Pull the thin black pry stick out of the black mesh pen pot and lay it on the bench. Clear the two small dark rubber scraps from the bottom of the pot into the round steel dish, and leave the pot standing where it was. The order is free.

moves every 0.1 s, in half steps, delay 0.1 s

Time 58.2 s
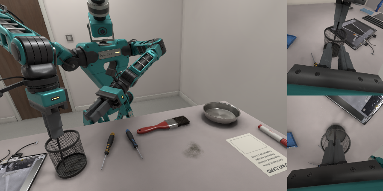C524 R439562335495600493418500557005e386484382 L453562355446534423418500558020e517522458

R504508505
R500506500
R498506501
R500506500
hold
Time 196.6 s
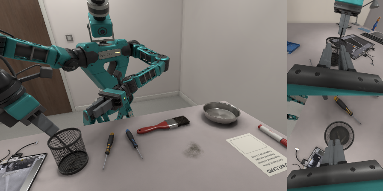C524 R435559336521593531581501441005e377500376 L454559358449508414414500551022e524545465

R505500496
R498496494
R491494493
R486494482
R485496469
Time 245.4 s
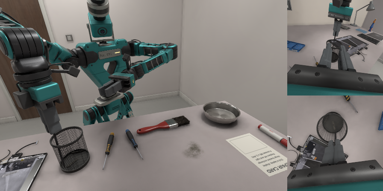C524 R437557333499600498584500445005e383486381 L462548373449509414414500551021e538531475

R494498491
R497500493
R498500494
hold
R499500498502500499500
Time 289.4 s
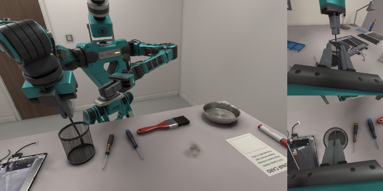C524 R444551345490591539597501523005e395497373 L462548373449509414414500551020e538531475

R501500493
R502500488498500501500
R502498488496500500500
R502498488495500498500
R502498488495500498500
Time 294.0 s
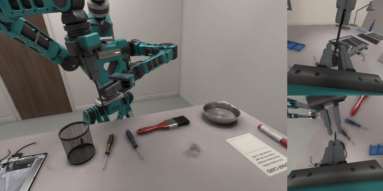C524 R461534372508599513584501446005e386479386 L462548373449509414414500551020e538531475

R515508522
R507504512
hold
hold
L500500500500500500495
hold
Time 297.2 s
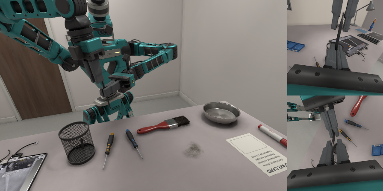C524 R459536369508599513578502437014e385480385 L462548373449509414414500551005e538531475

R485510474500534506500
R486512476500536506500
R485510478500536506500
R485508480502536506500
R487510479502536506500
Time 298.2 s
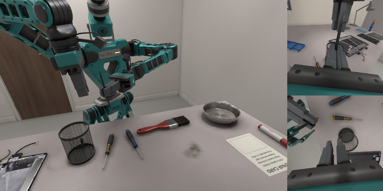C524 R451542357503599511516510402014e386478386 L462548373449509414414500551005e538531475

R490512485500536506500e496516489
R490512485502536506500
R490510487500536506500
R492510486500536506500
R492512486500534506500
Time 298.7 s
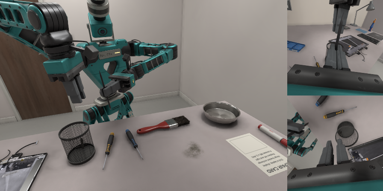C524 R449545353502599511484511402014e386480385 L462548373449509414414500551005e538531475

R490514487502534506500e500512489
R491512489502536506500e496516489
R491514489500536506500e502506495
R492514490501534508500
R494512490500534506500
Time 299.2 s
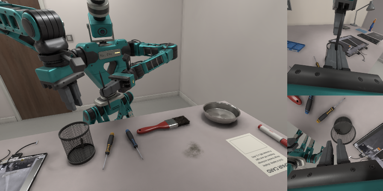C524 R446549350499599512451511413014e387481384 L462548373449509414414500551005e538531475

R493514488500536506500
R492514490500536506500e504504494
R493514492502536506500e496514491
R493516494502536506500e499512492
R493516492500536506500
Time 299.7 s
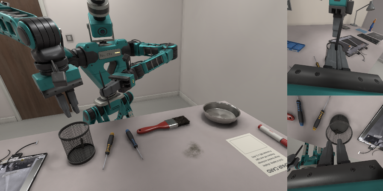C524 R444553347498599514424508436014e388483382 L462548373449509414414500551005e538531475

R495516493500534506500
R496518495500534506500
R496518495500536506500
R495520498502536506500e501510491
R496524500502534506500e495518487
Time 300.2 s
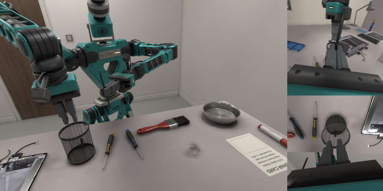C524 R443558346497599516406503465014e389483381 L462548373449509414414500551005e538531475

R496532501500532506500e499514492
R499546507500524504500
R498564512
R498566512
R499552507
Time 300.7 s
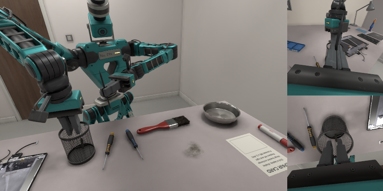C524 R442572348497599517402500482014e390488379 L462548373449509414414500551005e538531475

R500532504
R499512503
hold
hold
hold
hold
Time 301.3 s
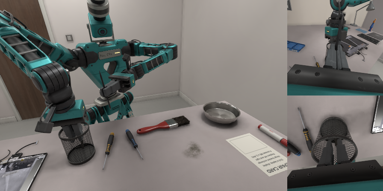C524 R442576348497599517402500482014e390489378 L462548373449509414414500551005e538531475

R501506502
R500514506
R500520506
R500524504
R498524505
R500520504
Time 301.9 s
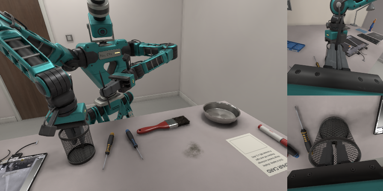C524 R442581350497599517402500482014e391490377 L462548373449509414414500551005e538531475

R499514503
R501510502
R501506502
R500504500
hold
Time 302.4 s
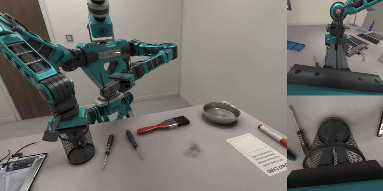C524 R442584350497599517402500482014e392491376 L462548373449509414414500551005e538531475

R500502500
hold
hold
R499502503
R498502505
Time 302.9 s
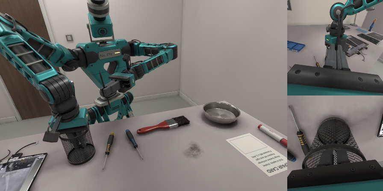C524 R442585351497599517402500482014e392491376 L462548373449509414414500551005e538531475

R496502506
R498502505
R500502504
hold
hold
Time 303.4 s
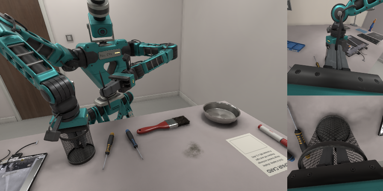C524 R442585352497599517402500482014e391491376 L462548373449509414414500551005e538531475

R500502500500500500497
hold
R500500500500500500497
hold
R500500500500500500497
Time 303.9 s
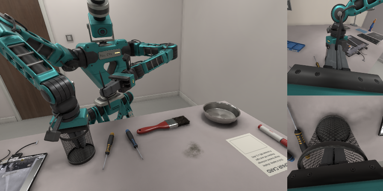C524 R442585352497599517402500482007e391491376 L462548373449509414414500551005e538531475

hold
hold
hold
R499498498 L521498520500498500500
R499494498 L543494543502496499500
R501490497 L561490561504494499500
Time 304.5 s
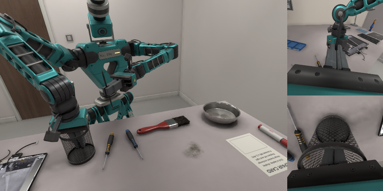C524 R442585352497599517402500482007e391491376 L467547378451510414413500549005e542529480

R501488497 L570488571504492499500
R502480495 L574488576504492499500
R502474495 L575490578506492498500
R502468495 L573490580506490498500
R500462494 L573492580506490498500
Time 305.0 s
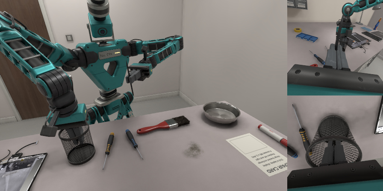C524 R442578350497599517402500482007e390489378 L489544401460515410409499541005e553520506

R501456493 L574492582506490498500
R501454493 L572492583507490497500
R500450496 L572494583507490497500
R500448494 L572494583506490498500
R502448495 L573494585506490498500
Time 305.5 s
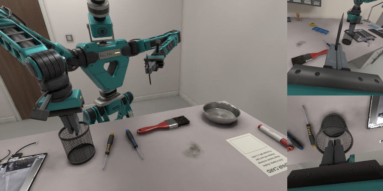C524 R442564348497599517402500482007e388485381 L509542424469520407405499531005e553514539

R502452495 L570496584505492496500
R501460497 L563496576506492498500
R499468498 L556496570504494499500
R499478498 L548496560504496499500e459516579
R500486500 L539498549504496499500e466536561
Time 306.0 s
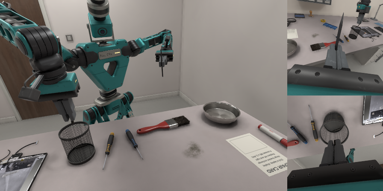C524 R442555348497599517402500482007e388482383 L523540443474523406404500526005e542515567

R500490500 L535500538e474548547
R500490500 L531500535502496499500e474556538
R500490500 L530498537502496499500
R500492500 L532498541
R500494500 L530500537502498499500
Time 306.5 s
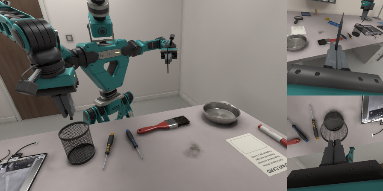C524 R442552348497599517402500482007e388481384 L532540454477525406403500523005e534531578

L517500521e484520515
Le496498506
hold
hold
L500500500
R499498498497500499500
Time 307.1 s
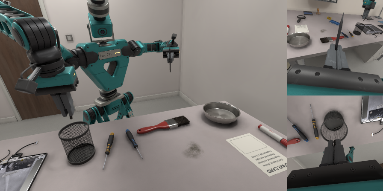C524 R442552348497599517402500482007e388481384 L534540456478526406403500523005e532534580

R498496494494498496500
R497492493486494493500
R498486490480490489500
R503482490474488483500
R509478490468484479500e441504520
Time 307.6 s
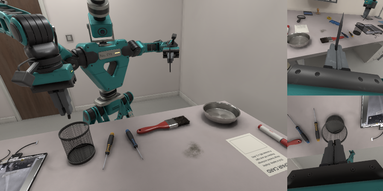C524 R442549346504600504403505476007e380480387 L534540456478526406403500523005e532534580

R515472494464480476500
R523468497463478472500
R531464502463474467500
R537458511463472463500
R542452518465472462500
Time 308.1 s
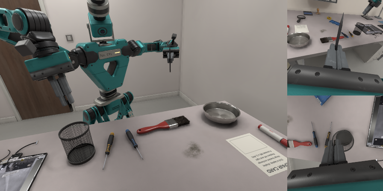C524 R448541345533591474414518452007e362486393 L534540456478526406403500523005e532533580

R545446525468472463500e448552506
R546444533472472464500
R544442540477472464500
R540440546480472467500
R537444548484474472500
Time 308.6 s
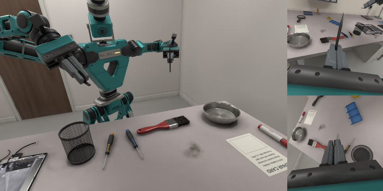C524 R460525354570563467439527425007e351500393 L534540456478526406403500523005e532534580

R529452544489480478500
R519468531494488485500
R508486514500494494500
hold
hold
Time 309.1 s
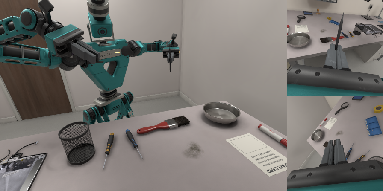C524 R466516363582550473454530416007e350505392 L534540456478526406403500523005e532534580

hold
Re500508496
Re504530483
Re508548473
Re512552471
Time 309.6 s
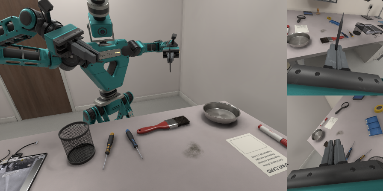C524 R466516363582550473454530416007e351511389 L534540456478526406403500523005e532533580

Re513542478
Re511530485
Re508524488
hold
Re502512495
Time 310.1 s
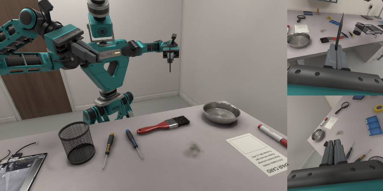C524 R466516362582550473454530416007e354519384 L534540456478526406403500523005e532533580

hold
Re504512494
hold
R499502498500500500500
hold
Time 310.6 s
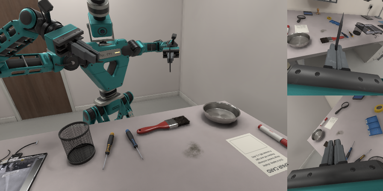C524 R466516362582551473454530416007e355521383 L534540456478526406403500523005e532533580

hold
R501504502
R501526508497498499500
R503554514493496499500
R507580519488494498500
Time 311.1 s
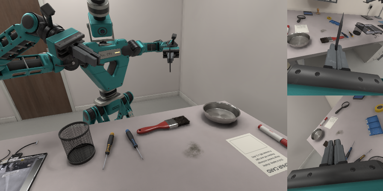C524 R466522364583549473455528415007e354526384 L534540456478526406403500523005e532533580

R512592525483492496500
R516596528479490496500
R520594529474488495500
R526584528470486495500e489532515
R530568527469486493500e501504504
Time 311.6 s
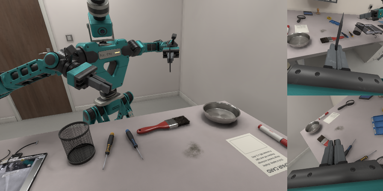C524 R471548371588539472466510407007e351543388 L534540456478526406403500523005e532533580

R530542520481490495500e507472486
R523516510491496499500e518452475
R516506498496502501500e517492482
R518504501500502500500e525554492
R525504509500498500500e531572492
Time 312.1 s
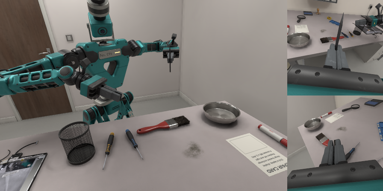C524 R478554374589535471469501405007e355543384 L534540456478526406403500523005e532533580

R526506511e531558492
R523506508498498501500
R522506506
R535506507
R566506514501500504500
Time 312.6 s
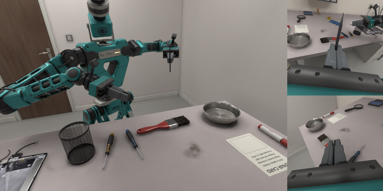C524 R485555377590535473471500404007e366557382 L534540456478526406403500523005e532533580

R590508520503500507500
R600508524504500509500
R602506523502500510500
R602508523503500512500
R602510523504500511500
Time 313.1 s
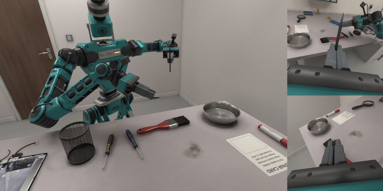C524 R513558383586544474471500404007e405572380 L534540456478526406403500523005e532533580

R601512522504500511500
R601516520503500514500
R603518519503500514500
R600522518504500511500
R599528516504500511500
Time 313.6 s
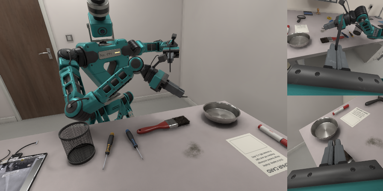C524 R544563390579556476472499404007e435568386 L534540456478526406403500523005e532533580

R598534514504500511500
R596542513506502510500
R591552511506502509500e566462536
R579560505503500507500e554456526
R564560498e544470530
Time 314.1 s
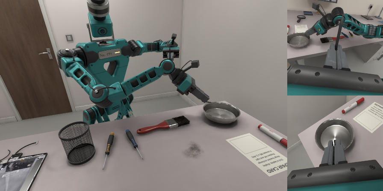C524 R569576393573564478472499404007e456558397 L534540456478526406403500523005e532533580

R542552496503502501500
R524542495
R514532492
R509524494
Re499496498
